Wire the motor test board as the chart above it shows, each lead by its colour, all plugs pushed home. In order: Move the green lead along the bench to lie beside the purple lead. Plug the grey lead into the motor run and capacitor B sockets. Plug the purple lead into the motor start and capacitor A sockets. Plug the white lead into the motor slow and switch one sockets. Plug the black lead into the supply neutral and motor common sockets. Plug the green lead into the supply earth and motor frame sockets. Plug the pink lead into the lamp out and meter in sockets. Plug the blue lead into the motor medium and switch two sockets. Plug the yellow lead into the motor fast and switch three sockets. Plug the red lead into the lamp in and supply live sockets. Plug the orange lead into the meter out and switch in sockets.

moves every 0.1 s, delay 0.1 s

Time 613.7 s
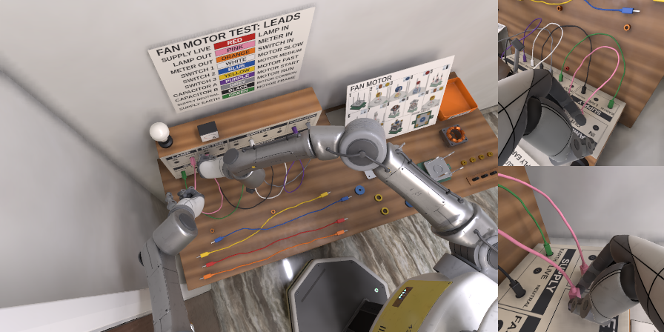C570 R456751352478567571404500471000t517539634i517562636m507549567r489547560e560664326 L437721312437551558427436477010t516468634i517431636m507453580r489457571e476644204

R500500510t508528488i506471486
R499500511t508528488
Rt508528488i506472487
Rt508528488
Rt508528488
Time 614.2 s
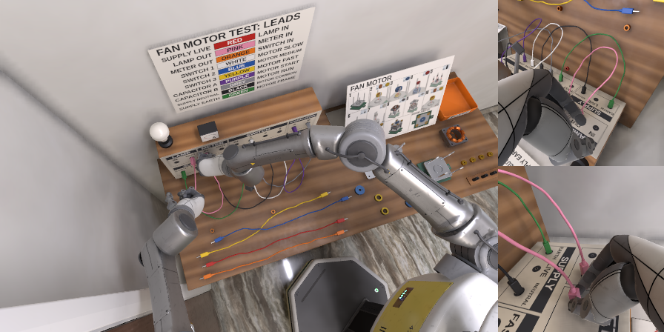C570 R455751354478567571404500471000t517539634i517561636m507549567r489547560e560665326 L437721312437551558427436477010t516468634i517431636m507453580r489457571e476644204

Rt508528488
Rt508528488
Rt508528488
Rt508528488
Rt506520493i504480492
R501499505t502506498i501494498
R501499504t500499500i499500500
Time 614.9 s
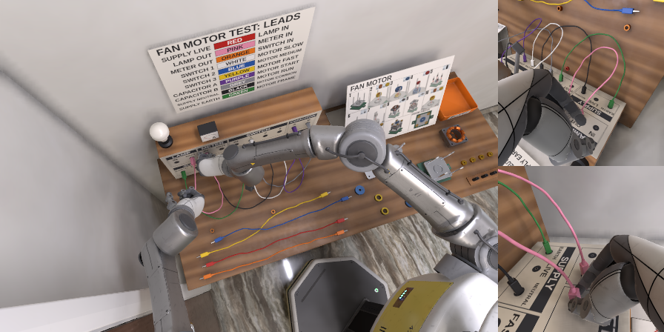C570 R455751354478567571404500471000t517539634i518561636m507549567r489547560e560665326 L437721312437551558427436477010t516468634i517431636m507453580r489457571e476644204

R501500502i498501500
R503499498500500500500
R504497495t500499500i500501500
R506495491t500497499i500503499
R510492486t499494500i499507499m500500502r500498504 L504500501501499499500
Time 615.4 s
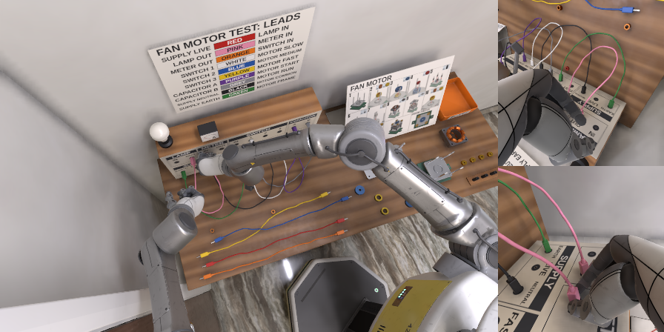C570 R455751355478567571404500471003t516537634i517564637m507549567r489547560e560664326 L437721313437551558427436477010t516468634i517431636m507453580r489457571e476644204

R515491483500502500500t499496500i499507499m500499508r500499505 L505504503503497498500e494511503
R524492482500505500500t500499500i499503499m500499505r500499506 L507510507505494497500e492516503
R533495484500508499500i500499500m500497505r500499506 L508514511508491496500
R541498487500511499500m500498504 L511517513510489495500
R547502490500514500500m500499504r500498504 L512519513510488494500
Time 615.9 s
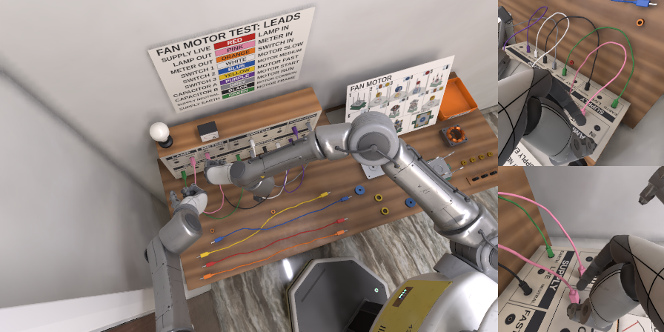C570 R465747345483567572403500477010t516532634i516570635m507547574r489545567e564656327 L439725315434550556426441466010t516468634i517431636m507453580r489457571e474648205

R551503492500515500500 L512520511510487493500
R552503492500515499500m500501502 L511520509510487493500
R551503492500516499500m500501502 L511520507510487494500
R551504492500516499500 L510519504510486494500
R551504492500516498500m500501502 L510519501509486493500
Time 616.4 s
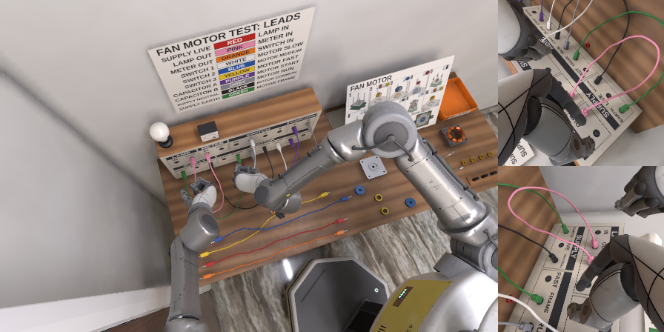C570 R489748341499567574400498500008t516533634i517569635m507546578r489543571e569649328 L444735321428550549431458442010t516468634i517431636m507453580r489457571e472654209

R551504493501515498500 L510520500508486493500
R551504493501515499500 L509520499508485494500
R551505493500516499500 L509519497507485494500
R550507492500516498500 L510520494507485494500e497517507
R550510492501516498500 L509520492506484495500e495522505
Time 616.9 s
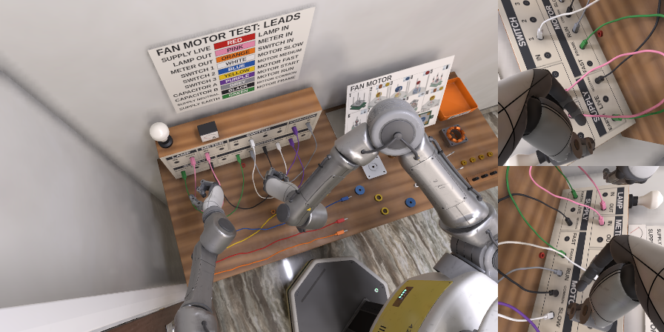C570 R520751335521568571404499529009t516533634i517569635m507547580r489543571e571646329 L448748320423554534448479417010t516468634i517431636m507453580r489457571e472660214

R549513492501516499500 L509520489506484495500e494524503
R548515493500515499500 L509520487505484495500e494525502
R548516493500515499500 L510520485505484495500
R549517493500516499500e492520503 L511520484504483496500
R549518493500516498500e492523504 L512519482504483496500
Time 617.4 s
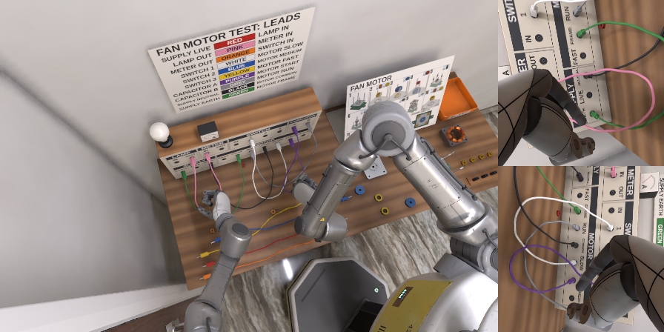C570 R544757331538568563414499552009t516533634i517569635m507547580r489543571e569653331 L452759314421559518472491405010t516468634i517431636m507453580r489457571e469671214

R549517493501515498500 L512519480503483497500
R549517493500515499500 L512519477502483497500
R547518494500515499500 L513519475502483498500
R541521495500515499500 L515519473502482498500e500517507
R534525495500515499500 L515519474501483498500e501517508
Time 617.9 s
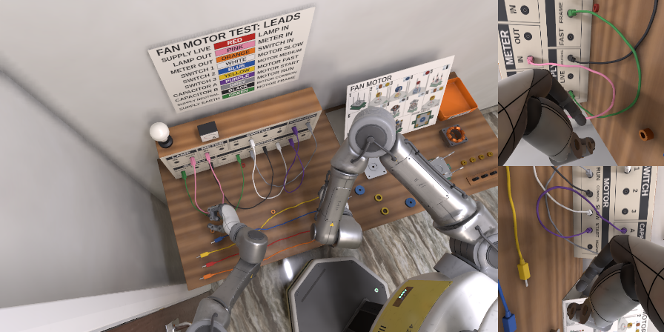C570 R573767326555567549434499575009t516533634i517569635m507547580r489543571e567666335 L458771300424565495506499400010t516468634i517431636m507453580r489457571e468680217

R523527497500514499500 L512518478500486499500e503518510
R513526499500512499500 L509519483500490500500e502518508
R506520499500508500500 L506515490500494500500
R503513499500505500500 L504511494
R501506499
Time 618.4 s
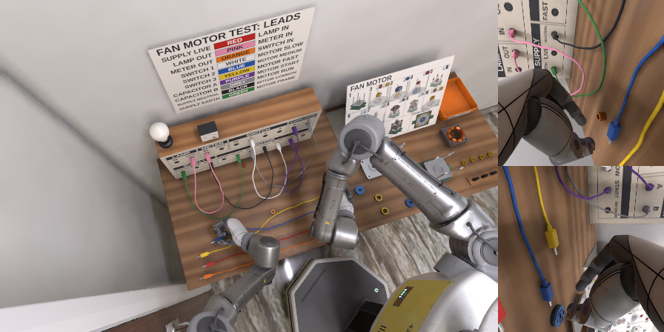C570 R584781324565567535453500588009t516533634i517569635m507547580r489543571e567682339 L464782289429567479529500404010t516468634i517431636m507453580r489457571e469689219

hold
L501499500
hold
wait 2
R500499500 L500499499
R499499499
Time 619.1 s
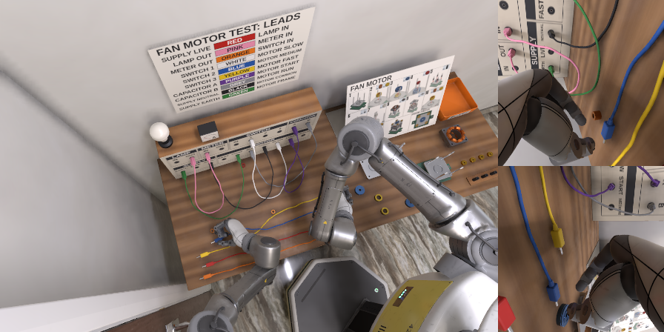C570 R584782324566567534454500589009t516533634i517569635m507547580r489543571e567684339 L464783288429567478529500404010t516468634i517431636m507453580r489457571e469690220

hold
hold
R501500500500501500500 L501500499500498500500
R501503501500505500500 L501502498500494501500
R500507501500509500500 L500504497500491501500
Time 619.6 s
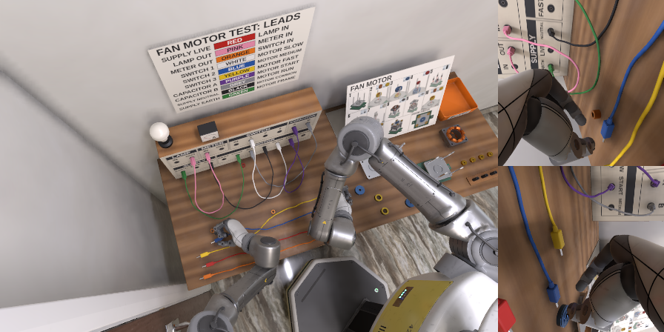C570 R583783324567567533456500590009t516533634i517569635m507547580r489543571e567684339 L464783288430567477532500405010t516468634i517431636m507453580r489457571e469690220

R500509501500510500500 L500507498500490500500
R500509501500509500500 L501509500500491500500
R501509500500506500500 L501509501500494501500
R501509499 L501509500e504508508
R501509499 L501508499
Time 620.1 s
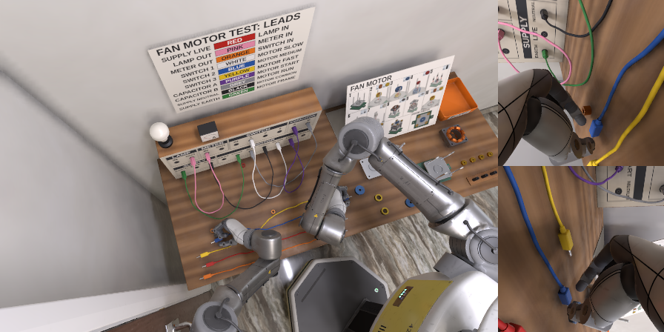C570 R583788324571566523470500595009t516533634i517569635m507547580r489543571e569688341 L464788287434567467545500411010t516468634i517431636m507453580r489457571e471696224

R501508499 L500506499
R501506499 L500505499
R501504499 L501504499
hold
R501501500
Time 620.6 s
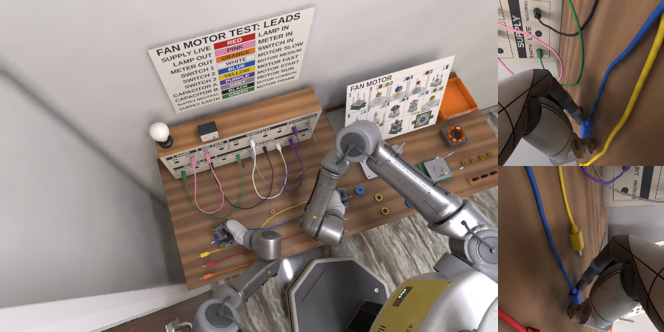C570 R583791324571566523469500595009t516533634i516569635m507547580r489543571e568692341 L464791287433567467545500411010t516468634i517431636m507453580r489457571e471698225

L501500500
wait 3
Rt500502500i500497500 Lt500498500i500504500
Rt501503500i501495500 Lt501497500i501505500
Li501506500
Rt501503501i501494500 Lt500497501i501507500
Rt500503501i501493500 Lt500497500i501508499
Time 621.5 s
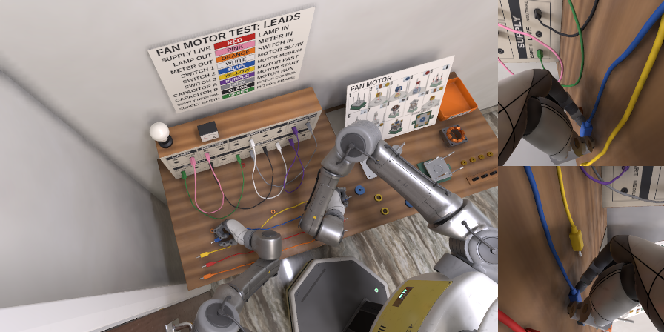C570 R583791324571566523469499595006t516535634i516567636m507547580r489543571e568692341 L464791288433567467545501411006t516465634i516433636m507453580r489457571e472699225

Rt501504500i501492499 Lt500496500i501509499
R502501499t501506500i501490499 Lt501495500i501509499
Rt501507500i501490499 Lt501494498i502510497
Rt501506498i502490497 Lt502483494i504520492m500500497r500499497
Rt502517493i504480492m500500497r500501498 Lt503472488i506529485r500500497
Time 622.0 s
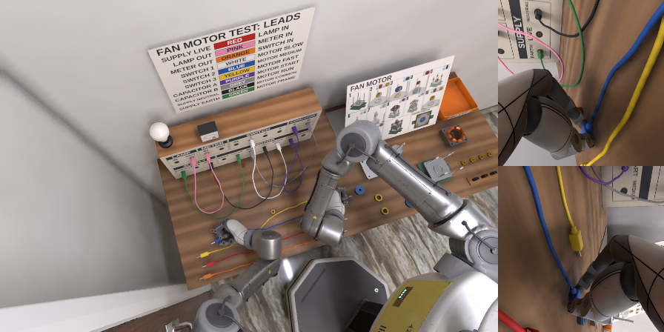C570 R583791324571566523469500595001t516538635i517563637m507547580r489543571e568692341 L464791288433567467545501411002t516463635i517438637m507453580r489457571e472699225

Rt503528487i506471486r500500497 Lt503471487i506531484m500500496r500500497
Rt504532486i506469484m500500496r500500497 Lt503471488i506532484m500500497r500500497
Rt503530487i506466483m500500497r500500497 Lt503472488m500500497r500500497
Rt503529487m500500497r500500497 Lt503472488m500500497r500500497
R502499499t503529487m500500497r500500497 L501499498499501500500t503471488m500500497r500499497
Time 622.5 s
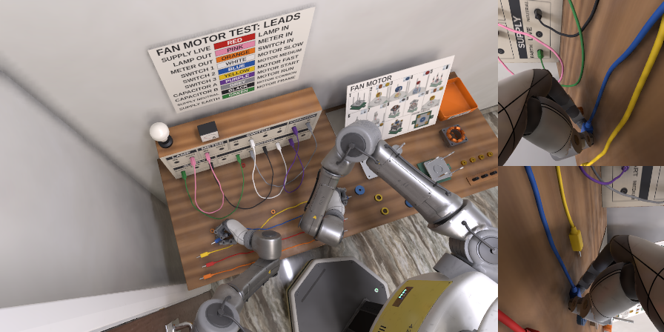C570 R583791324571566523469499595000t517540634i517562637m507547576r489544567e568692341 L464791288433566467545501411000t517461634i517439636m507453575r489456566e472699225

R501495499t503530487m500500497r500501497 L501497498499502500500t503472488m500500497r500499497
R500487499t503529487m500500497r500501497 L501493499500504499500t503471488m500500497r500499497
R500477499500499500500t502522492i504473489m500500497r500501497 L502489499500507500500t502478492i505524490m500500497
R499472499499496499500t501514495i502481493m500500497r500501497 L502485498500509500500t501487496i503516494m500500497r500499498
R498469500499493498500t501514495m500500497 L503482498500511500500t501487496m500499497e494481489
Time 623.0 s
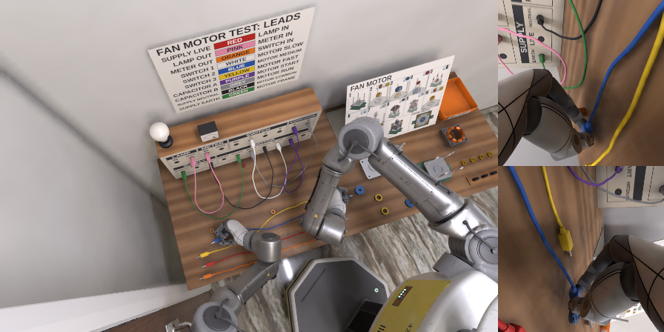C570 R583786324571567523469500595000t517540634i518562637m507547571r489545562e569687341 L464789287431566471539500408000t517462634i517439636m507453570r489455562e470696223

R498469501498490496500t501515495m500501498r500501499 L503480499500512500500t501485495i503518493r500498499e495479488
R498471502498486495500t501515495i503482493m500501498r500501499 L504477501500513500500t501486495i502516494m500499499e494481484
R498472503498484494500t502517495i504480493 L505476502500514499500t501483494i503519493e492489476
R498471503497483494500t502520493i504478491 L506474503500514500500t501485495i503518494e493489477
R498472503497483494500t503523492i504475490 L507473504500513500500t502482494i504521492e495483481
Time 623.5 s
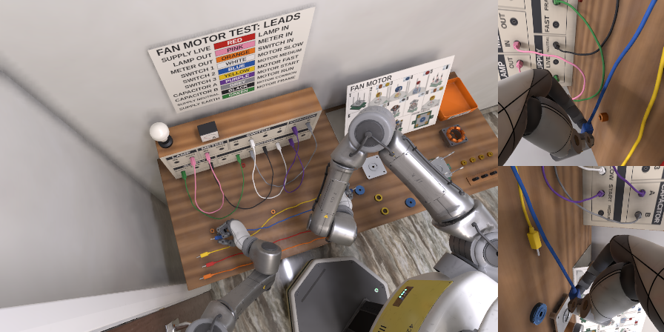C570 R581769326569563536449506586001t516538634i517562637m507548568r489546560e571670340 L466778289426567488516500401001t516462634i517439636m507451568r489453560e467686214

R499472503498483494500t503526490i504472488 L508471506501513500500t502479492i504523490e498480485
R498474505498483494500t503529488i505470486 L509472506500514500500t502476491i504526488e499479485
R496476508497483494500t504531487i506467484 L509472506500514500500t503473489i502528486e499477484
R495479513497484494500t504531487 L508472507500514499500t504470487i502530484e500478484
R494483517497483495500t504531487 L509474509500514499500t504470487i504530485e501481486
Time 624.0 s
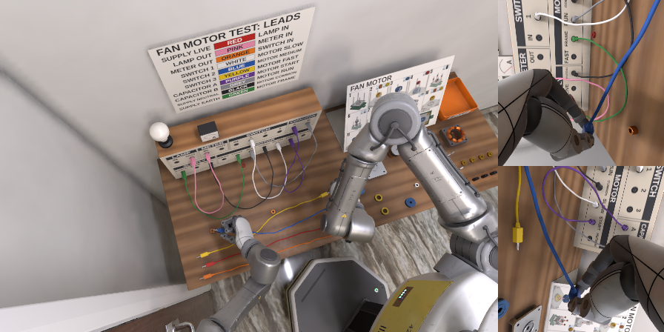C570 R579755330561558554425518564000t517539634i517561637m507548567r489546560e577652338 L470763292425566507490500400001t516462634i519440636m507451567r489453560e465675205

R492485519497483495500t504531487 L509476512500513500500t504470487e502484491
R492486521497483495500t504531487 L508479515500513500500t504471487e502487494
R492486522497483495500t504531487 L508482519500514499500t504471487e502490497
R492487522497483494500t504531487 L509485521500514499500t504471488e502494501
R491487522497483495500t504531487e550492517 L510486523501514500500t504471488e502497504
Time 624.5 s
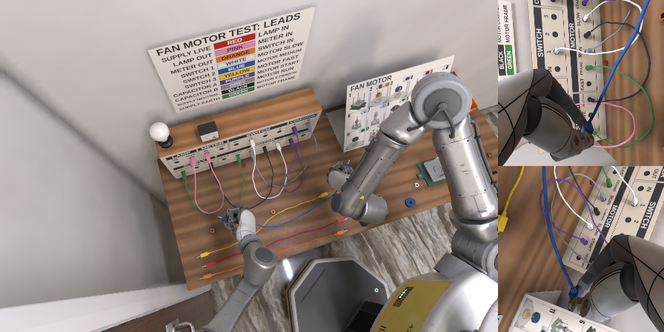C570 R574746341547556569412530536000t517539635i517561637m507548567r489546560e595638340 L475751300430567526465499406000t517462634i518440636m507451567r489453560e466666200

R491487522497483495500t504531487e559504525 L510487524501514500500t504471488
R492490523497483495500t504531487e554506520 L510488525500514500500t504471488
R491495522497483495500t504531487 L509488525500514499500t504471488
R488500520497482495500t504531487 L509488523500514499500t504471488
R486505519497482495500t504531487 L509489522501513499500t505471487
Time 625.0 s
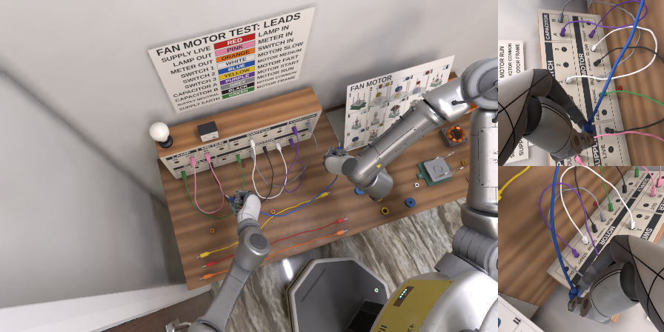C570 R568741354529556578409541504000t517539635i517561637m507548567r489546560e622636348 L480744315439567543442499419000t516462634i518440636m507451567r489453560e468663204

R487511519497484495500t504531487 L510491522501513500500t505471487
R488517519498486496500t504531487 L513494521500514500500t505471487
R490524517498489497500t504531487 L515498520500514499500t505471488
R492532515498493498500t504531487 L518501520501514499500
R493538513t504531487 L519503519501514500500
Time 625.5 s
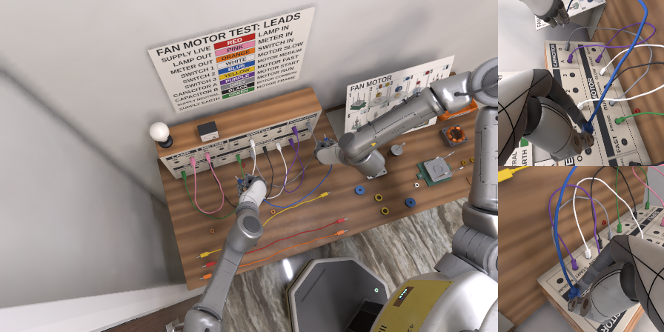C570 R560749365512558581416549477000t517539635i517561637m507548567r489546560e626640351 L488741328453567557423500436000t517462634i518440636m507451567r489453560e468667209

R492541511t504531487 L520505518500514500500
R490540509t504531486 L520506517500513500500
R487536506t504531486 L520505517501513500500
R485530505t504531486 L518504515501512499500
R485524506t504531486i507466483 L515504512500510499500
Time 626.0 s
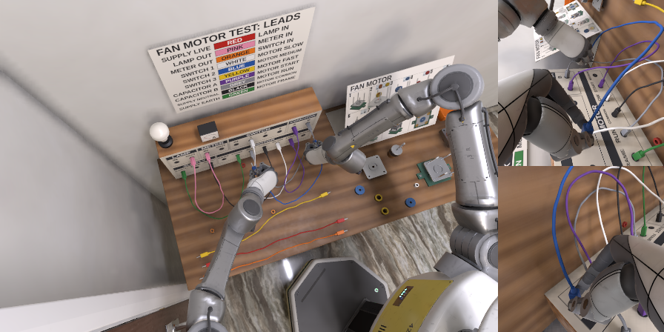C570 R555770373510558581417550475000t517539635i517562637m507548567r489546560e615655357 L499744339469567567409500458000t516462634i518440636m507451567r489453560e469677218

R488516506t504531486 L511503508500508500500
R493508504t504531486 L508501506501505500500t505474489i505527487
R497502502t503528488i506469486 L505500503501503500500t504476491i504524489
R499500500500499500500t502520493i504477491 Lt504484495i503516494
Rt501516495i503482493 Lt503486496i502515495
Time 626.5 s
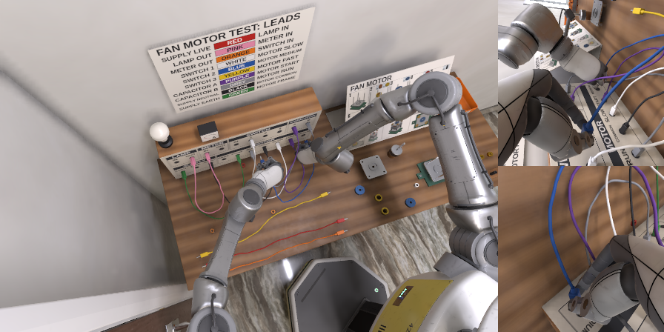C570 R549778376510559580417549475000t517539635i517562637m507548567r489546560e608662358 L505746344478567571404500471001t516462634i517440636m507451567r489453560e471682223

Rt502516495i502481493 Lt504485496
Rt501516495 Lt504485495
Rt502517494
Rt502517494
R501499498t502517494 L500498497
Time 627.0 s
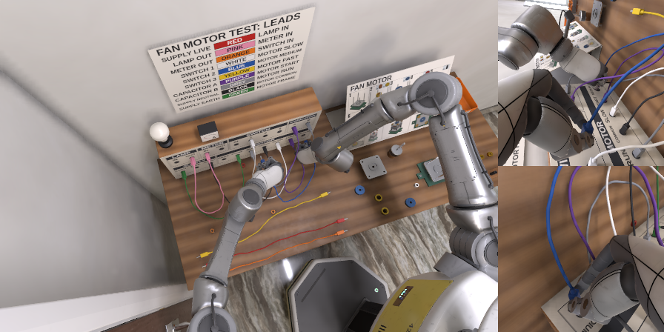C570 R549779376510559581417549474001t516538635i518562637m507548567r489546560e608662358 L505746344478567571404500471001t516462634i517439637m507451567r489453560e471682223

Rt502516495
Rt502516495
Rt502517495 Lt504486496i503516494
Rt502517495
Rt502517494
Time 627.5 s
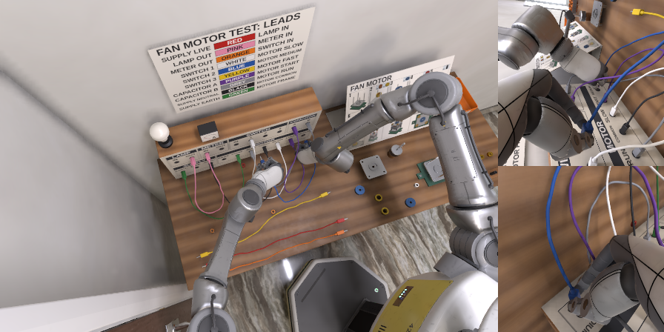C570 R549779376510559581417549474001t516538635i518562637m507548567r489546560e608662358 L505745344478567571404500471001t516462634i517439637m507451567r489453560e471682223

R499498500t502517494
R497497501t502517494
R497497503t502517494
R498498504t502517495
R499499503t502517495
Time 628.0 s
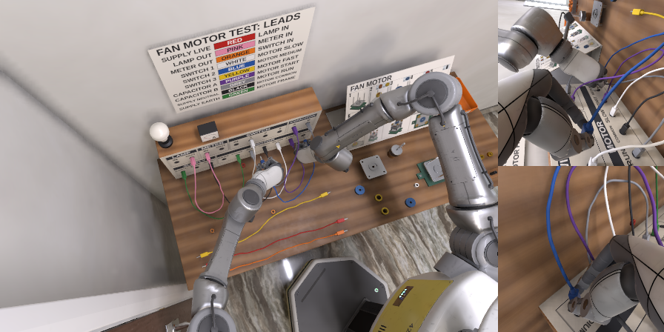C570 R548778377510558581417549474001t516538635i518562637m507548567r489546560e608662357 L505745344478567571404500471001t516463634i518439636m507451568r489453560e471682223

R499499503t502517495
Rt502517494
Rt502520493i503479492 Lt504485495
Rt502517494i502482493 Lt504485495
Rt502516494 Lt504485495
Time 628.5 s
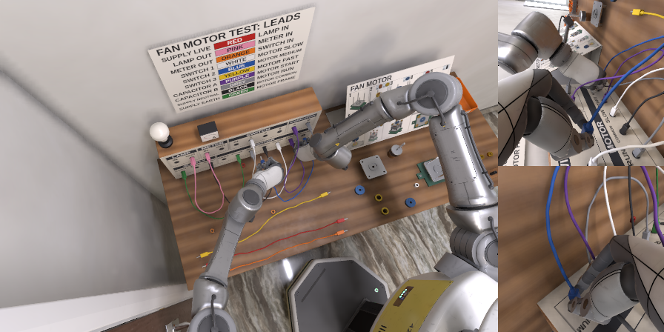C570 R548778379510558581417549474000t516538635i519562637m507548567r489546560e608662357 L505745344478567571404500471001t516463634i518439636m507451568r489453560e471682223

Rt502519493i502478491 Lt504485495
Rt502517495i503481494 Lt504486495
Rt502517495 Lt504486495
Rt502517495 Lt504486495
Rt502517495i503481493 Lt504486496
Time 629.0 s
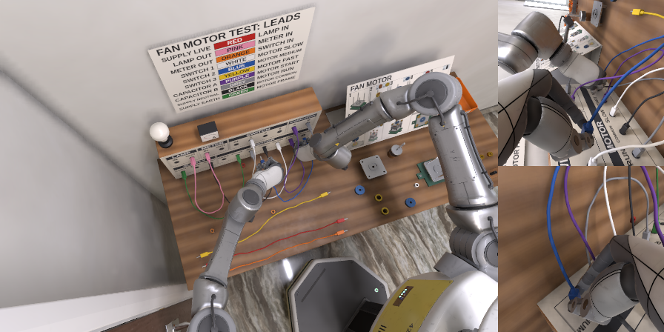C570 R548778379510559581417549474001t516538635i517562637m507548567r489546560e608662357 L505745344478567571404500471001t516462634i518439636m507451568r489453560e471682223

R501499500t502517495 Lt504485496
R500499503t502517494 Lt504485496
R498499506t502519494i503481493 Lt505485495
R497499508t503522492i504478491 Lt505485495
R498499508t503525491i505475490 Lt505485495
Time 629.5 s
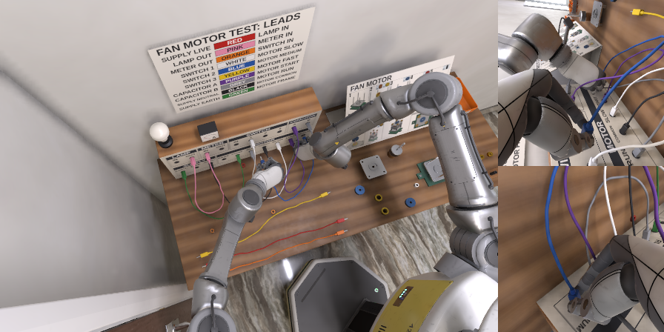C570 R547778380510558581417549474001t516537635i517561637m507548567r489546560e608661357 L505745344478567571404500471001t516462634i518439636m507451568r489453560e471682223

R498499508t503527490i505473488 Lt505486495
R498500508t503530488i505470486 Lt505486495
R499500506t504532486i506467484 Lt505486495
Rt504532486 L501500500t505486496
Rt504532486 Lt505486496
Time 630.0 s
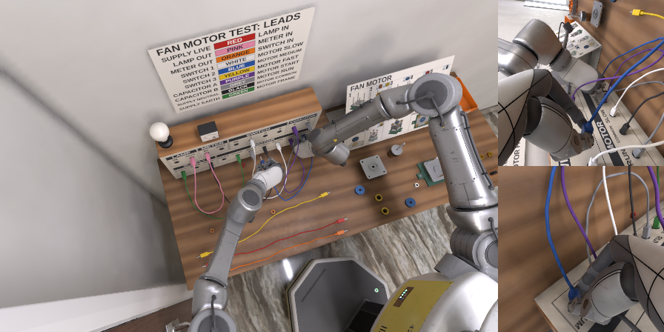C570 R547778382510559580417549474000t516538635i518560637m507548567r489546560e607661357 L505745343478567571404500471001t516462634i518439636m507451568r489453560e471682223

Rt504532486 Lt505486496
Rt504532486 Lt505485495
Rt503527489i504473487m500500502r500500502 Lt505485495
R499499502t501512495i501489494m500499506r500499505 Lt505485495
R500499501t500498499i499505499m499499510r500498508 L502499501t505486496
R500499500t499495500i498508499m499499509r500499507 L504499503t505486496
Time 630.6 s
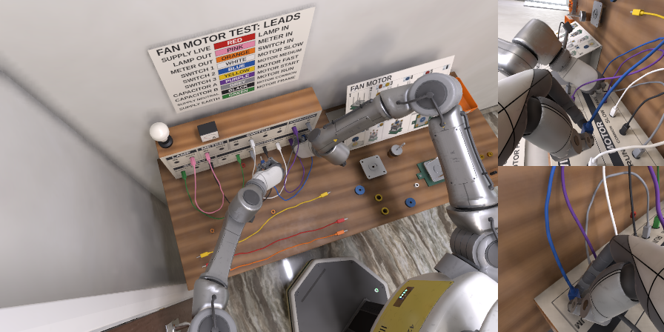C570 R547778382510559580417549474001t516538634i518561636m507547571r489546563e607661357 L505745344478567571404500471001t516462634i518439636m507451568r489453560e471682223

R500497496t499494500i499508499r500499506 L506500505t505486496
R501496492t499495500i499506500r500499504 L509500507t505485495
R502492486t500498500i500502500m500500502 L511500509t505485495
R503488481 L511501512t505485495
R504481477t500501500 L509502515t505486495
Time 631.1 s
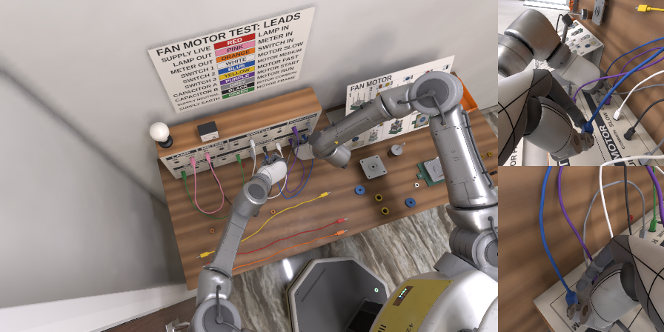C570 R547776379509558581417549474010t515531634i517569635m507547580r489544571e608660357 L509746348478567571404500471001t516462634i518439636m507451568r489453560e473682228

R507474474t501503500 L507503517t505486495
R510467472t500507499i500495499m500500498r500500498 L505504517t505485495
R512461473t501508498i501493498m500500496r500500497 L503505516t505485495
R515458477t500506499i500495499r500500497 L500505514500500500500t505485495
R517457482t500501500i500499500m500500497r500500497 L497505512t506485495
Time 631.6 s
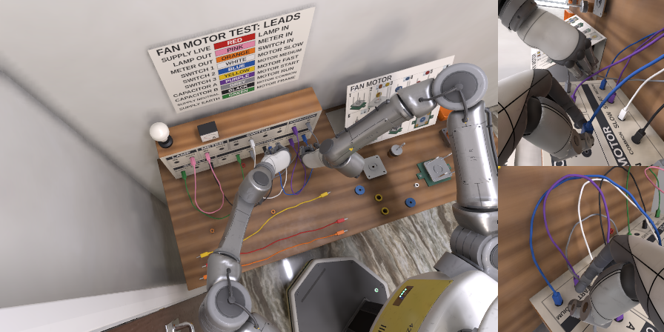C570 R551759365509559581417549474001t517539633i517564634m507547577r489544569e613649353 L512749358479567571404500471001t516462634i518439636m507451568r489453560e478686237

R518459487t499498501i499502501m500500497r500500497e525470487 L497504510t506486496
R518463493r500501497e526474487 L497503508t506486496
R514471496t499494501i499504501m500500505r500500505 L498502506t506486496
R510480498i499504501 L498501504t506485496
R506489499 Lt506485496
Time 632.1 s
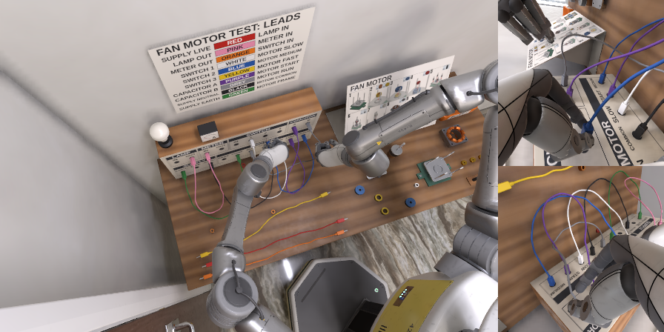C570 R559742360509559581417549474003t516537634i517566635m507547575r489544567e629634347 L511751364479567571404500471001t516463634i518439636m507451568r489453560e482690242

Rr500500501 L500500499t506485495
Ri500499500 Lt506485495
Lt506485495
Lt506486495
L501498499t506486495
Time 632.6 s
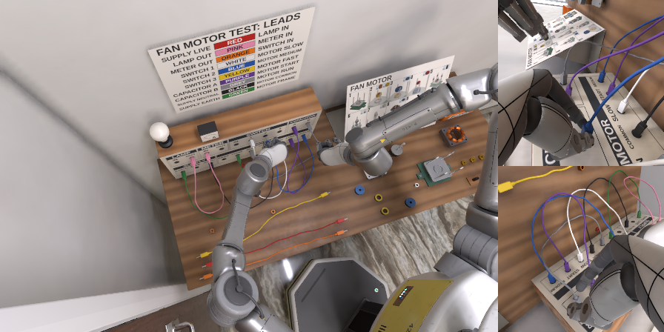C570 R561739361510559580417549474008t516533634i516569636m507547580r489544571e631633346 L511752364479567571404500471001t516462634i518439636m507451568r489453560e482690242

L501499501t506486495
L500499503t506486496
L499499503t506486496
L499498503t506486496
L499499503t506485496
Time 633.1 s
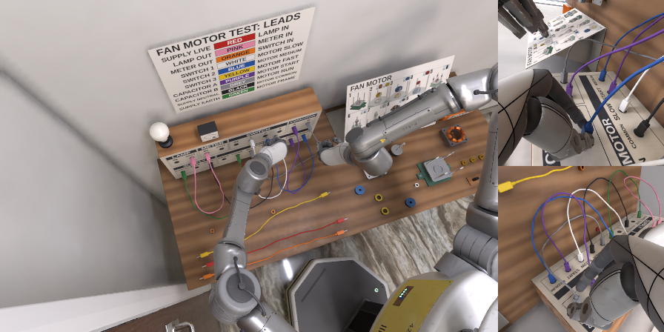C570 R561739361510559580417549474008t516533634i516568636m507547580r489544571e631633346 L511752366479567571404500471001t516462634i518439636m507451568r489453560e483691243

L498498503t506483495i502517494
L498499502t507480493i503520492
Lt507477491i504523490
Lt507475490i505526488
Lt508472488i506530486
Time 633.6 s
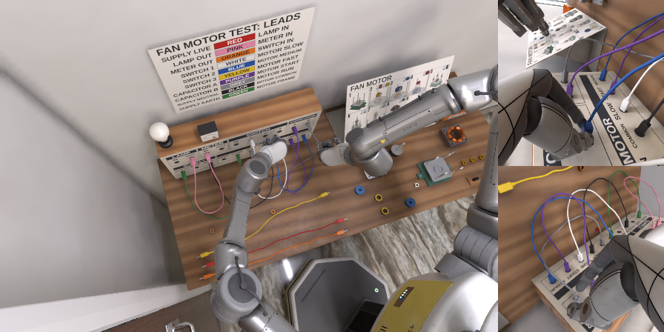C570 R561739360510559581417549474008t516533634i516568636m507547580r489544571e631633346 L511752366479568571404500471000t517461634i518439636m507451568r489453560e484691244

R500499499 Lt507471488i505531485
Lt508471487
L499500501t507471487
L499500500t508471487
L498500499t508472488
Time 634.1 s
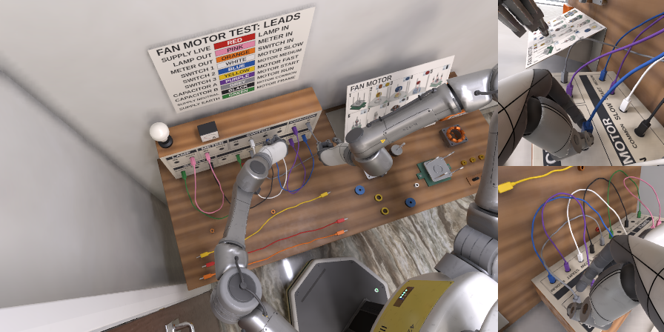C570 R561739360510559581417549474008t516533634i516568636m507547580r489544571e631633346 L511752366479567571404500471000t517461634i518439636m507451568r489453560e484691244

L499498498t508472488
L500497499t508472488
Lt507476490i505526488
L502498497t507483494i503520492
L501499498t507482494
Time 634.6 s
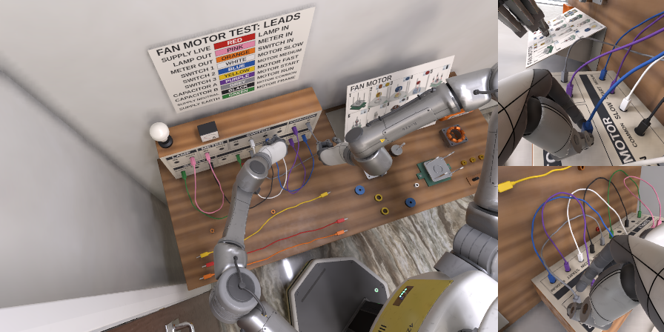C570 R561739361510559580417549474008t516533634i516568636m507547580r489544571e631633346 L510752366479567571404500471000t517461634i517439636m507451568r489453560e484691244

L500499500t507487496i503516495
L499499501t507486496
L499499501t507486496
L500499500t507486496i502516494
L500499500t507486496
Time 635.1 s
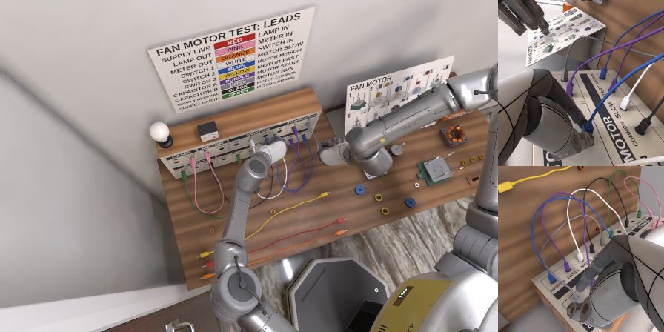C570 R561739361510559580417549474008t516533634i516568636m507547580r489544571e631632346 L510752367479567571404500471001t516462634i518438637m507451568r489453560e484691244

L500499501t507484495i503518493
L500499501t507481493i504520492
Lt507477491i504523490
L500499501t508475490i504527488
L500499501t508473488i504530485
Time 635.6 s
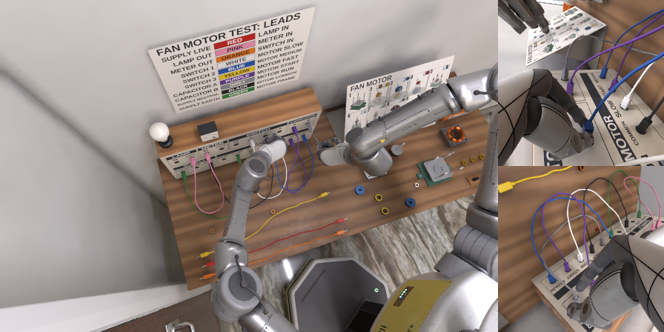C570 R561739360510559580417549474008t516533634i516568636m507547580r489544571e631633346 L510752368479567571404500471000t517461634i519439637m507451568r489453560e484691245

L499499501500499501500t508471487i505531484
L499499501t508471487i506530485
L499499501t508471487
L499499501501500500500t508471488
L499499501t508472488i506531485
